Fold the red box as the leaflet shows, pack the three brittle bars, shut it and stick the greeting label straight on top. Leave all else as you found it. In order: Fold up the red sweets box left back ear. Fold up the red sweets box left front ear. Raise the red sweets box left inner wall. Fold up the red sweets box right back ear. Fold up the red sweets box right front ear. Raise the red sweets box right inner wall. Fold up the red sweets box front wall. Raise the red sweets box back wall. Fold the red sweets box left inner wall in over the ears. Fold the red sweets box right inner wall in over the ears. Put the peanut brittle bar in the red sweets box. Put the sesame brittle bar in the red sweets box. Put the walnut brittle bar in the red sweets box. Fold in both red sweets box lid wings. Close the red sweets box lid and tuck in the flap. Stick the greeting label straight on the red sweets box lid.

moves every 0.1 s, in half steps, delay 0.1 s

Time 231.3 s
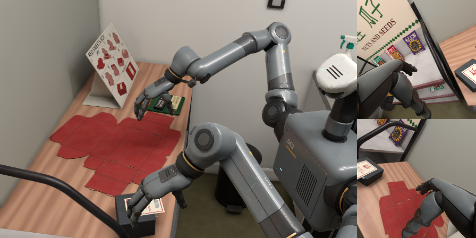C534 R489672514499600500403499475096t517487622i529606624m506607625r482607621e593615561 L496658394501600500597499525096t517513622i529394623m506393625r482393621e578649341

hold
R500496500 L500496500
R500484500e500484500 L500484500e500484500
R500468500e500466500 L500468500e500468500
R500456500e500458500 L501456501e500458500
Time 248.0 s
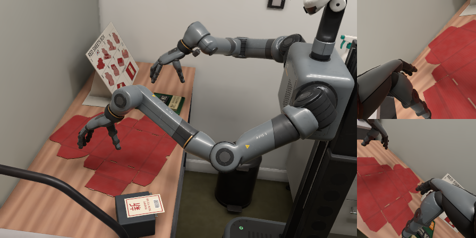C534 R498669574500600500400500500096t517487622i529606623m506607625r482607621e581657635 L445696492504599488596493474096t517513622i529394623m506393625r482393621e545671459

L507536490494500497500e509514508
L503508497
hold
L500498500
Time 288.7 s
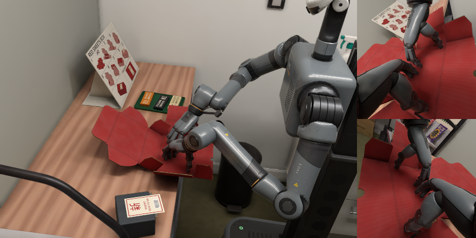C534 R518726541499600500423499436079t516497624i528594625m506593623r483595621e593680627 L515727513499600500563500422078t516500623i528406625m506405624r483406621e598702444

Rt500504500i500499500 L513476498509506503500t503459493i498524499m500514499
L524472501520510511500t503466489i498523496m500516498r501506500
Ri500501500m500503501 L531476500527512515500t499515502i500499500m500508501r501510500
L531478500527510515500i501491501m500503501
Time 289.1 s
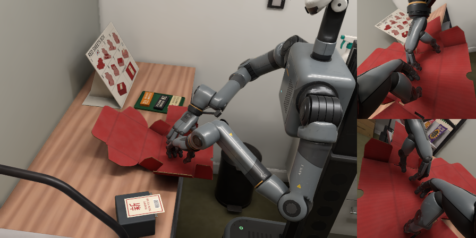C534 R518726541499600500423499436079t516496623i528593624m506592623r483595621e593681627 L518722514496600507560508420017t519458618i526431624m506419623r484413621e602702442

R501534504 L528482500523510514500e563492486
Rt500503500 L513492501514506508500
Lt500503500
R500534506 L494504500
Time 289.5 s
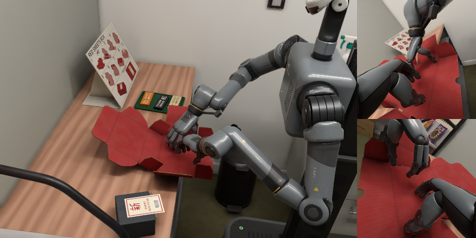C534 R518726541499600500423499436079t516497623i528593624m506592623r483595621e593680627 L525718514487596523553526419044t517483624i526423625m506422624r485421621e615701439

hold
R494502500500500500500
Rt500503501
hold
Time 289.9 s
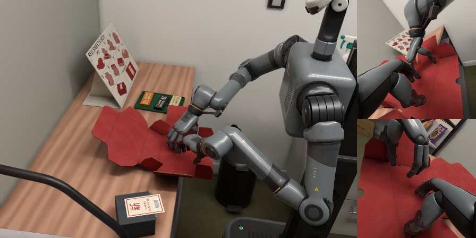C534 R518726541499600499423499436079t516498623i528594624m506593624r483595621e593680627 L524718514487596524553527420046t517484624i526422625m506422624r485421621e615701439

R501504501
hold
R501506501 L501500501501500501500
R506518503501500496500 L511494500509504506500
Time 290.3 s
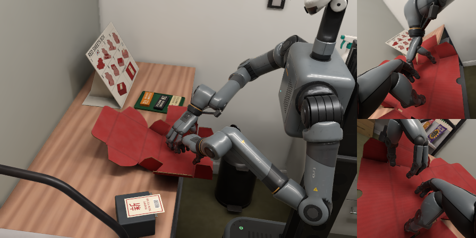C534 R517726541499600500423499436079t516499624i528594625m506594624r483595621e593680627 L524718514487596524553527420046t517484624i526422625m506422624r485421621e615701439

R511532505504500493500 L524486498516506510500
R513534507 L530484498519508512500
L530484498521508512500
L530484498523510514500
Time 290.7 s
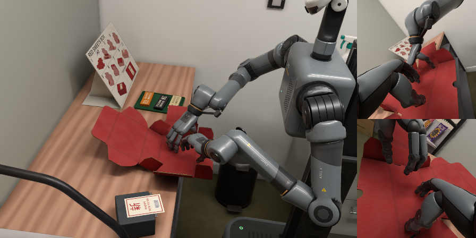C534 R517726541499600501423500436079t516500624i528595624m506596623r483595621e592680627 L529715514482592534547538421046t517484624i526422625m506422624r485421621e622698436

L531484500524512515500
L534482499527512515500e544472478
L534484499526512514500
L548504511523514511500
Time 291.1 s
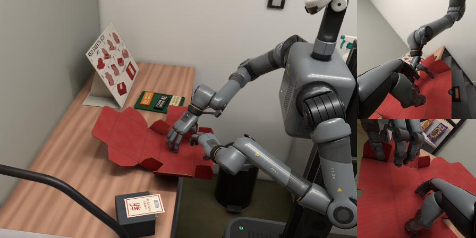C534 R517726541500600501423500436079t516500624i528595624m506596623r483595621e592680627 L536710514475582552536558427046t517484624i526422625m506422624r485421621e632692431

L564528523521516507500
L567544529520518505500
L560554527520520505500e529504528
L539570521518520504500e508520535
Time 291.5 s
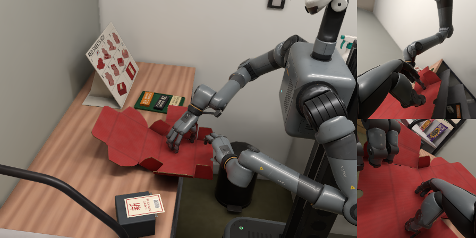C534 R518726541500600501423500436079t516501624i528595624m506597623r483595621e593680627 L549714518476570567524571434046t517484624i526422625m506422624r485421621e642688430

L514580511517516505500
R509534506 L490564504510500504500
L472538503504482501500
L451518508500474500500
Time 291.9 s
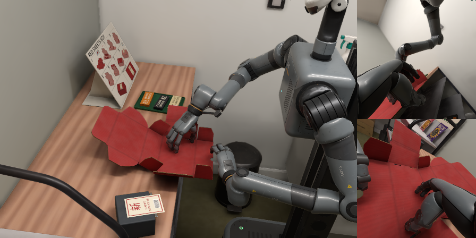C534 R517726541500600501423500436079t516500624i528595624m506596623r483595621e593680627 L555727522480561577515580441046t517484624i526422625m506422624r485421621e642693438

L434504508499476499500
L442492505496482496500
L466484503491488494500
L489470503483494492500
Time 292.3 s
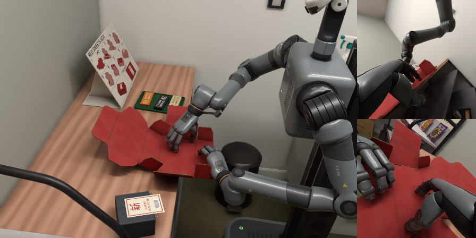C534 R517726541500600501423500436079t516500624i528595624m506596623r483595621e592680627 L542730523467561572526579445046t517484624i526422625m506422624r485421621e640696443

L497454503474498489500
L493446507470500488500
L483448506470500485500i500503500m500502500r500503500
L472458500474488481500t499499500i500505500m500505500r500505500
